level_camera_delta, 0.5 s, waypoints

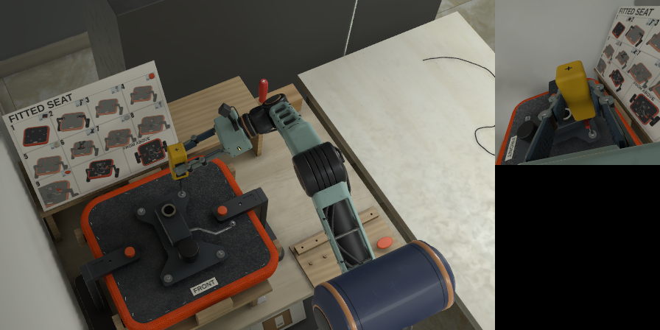R -128 1446 933, -88 36 -31, -33 0 95, 41. Base. Camera 1865, 3 84 54, 100 -3 0

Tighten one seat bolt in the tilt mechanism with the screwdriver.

R502511501499502497487 B500500500
